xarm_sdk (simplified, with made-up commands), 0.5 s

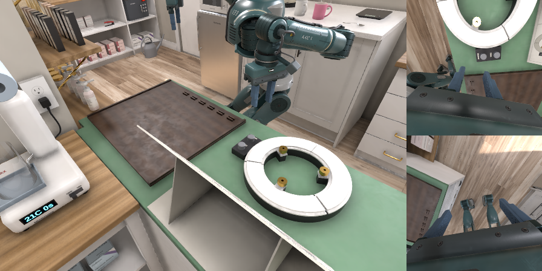R 415 -28 234, 0 0 -100, 0 -100 0, 110. L 36 575 168, 0 1 -100, 86 51 1, 42. Base. Camera 130 1200 559, 11 -75 -65, -99 -11 -5
right.set_servo_cartesian([415.5, -28.4, 233.6, -179.9, 0.0, 0.0])
right.set_gripper_position(850)
left.set_servo_cartesian([36.5, 575.0, 167.7, 179.6, -0.4, 120.5])
left.set_gripper_position(321)
base.move(0.0, 0.0, 0.0)

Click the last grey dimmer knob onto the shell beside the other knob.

right.set_servo_cartesian([415.5, -28.3, 233.3, -179.9, 0.0, 0.0])
left.set_servo_cartesian([34.2, 572.5, 175.3, 179.9, -0.2, 120.5])
left.set_gripper_position(839)
base.move(-0.1, 0.0, 0.0)
